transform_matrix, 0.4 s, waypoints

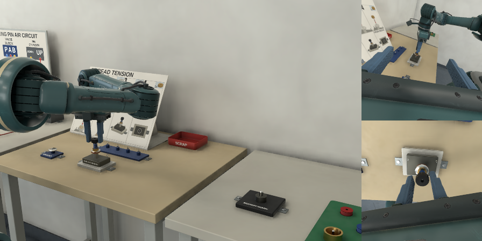R 435 -164 99, -2 -1 -100, 9 -100 1, 32. L 456 165 242, -3 -100 -7, -100 2 6, 110. Base. Camera -757 -913 574, 90 33 -29, 34 -94 -1
right matrix: 0.996 0.087 -0.018 0.435 0.086 -0.996 -0.012 -0.164 -0.019 0.011 -1.000 0.099; gripper: 0.032
left matrix: 0.057 -0.998 -0.028 0.456 -0.071 0.024 -0.997 0.165 0.996 0.059 -0.070 0.242; gripper: 0.110
base: 0.000 0.000 0.000

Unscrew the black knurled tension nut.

right matrix: 0.691 -0.723 -0.015 0.435 -0.723 -0.691 -0.012 -0.164 -0.002 0.019 -1.000 0.099
